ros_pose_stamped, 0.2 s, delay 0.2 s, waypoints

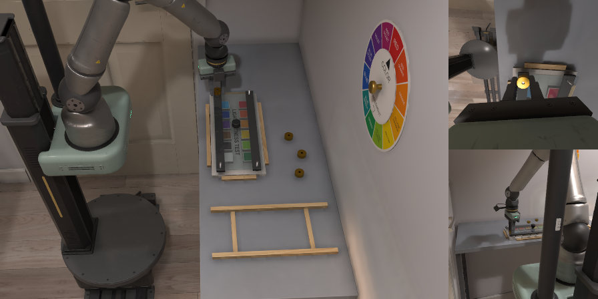R 429 145 47, 0 0 -100, 99 15 0, 24. Base. Camera 406 -1027 1103, 3 66 -75, 100 -4 0
pose: {position: {x: 0.4285, y: 0.1454, z: 0.0471}, orientation: {x: 0.650, y: 0.760, z: 0.002, w: 0.000}}
gripper: {position: 0.0243}
base: {forward: 0.0000, left: 0.0000, turn_left: 0.000}

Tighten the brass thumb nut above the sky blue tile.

pose: {position: {x: 0.4286, y: 0.1460, z: 0.0473}, orientation: {x: 0.925, y: 0.380, z: 0.002, w: 0.001}}
gripper: {position: 0.0143}
base: {forward: 0.0000, left: 0.0004, turn_left: 0.000}
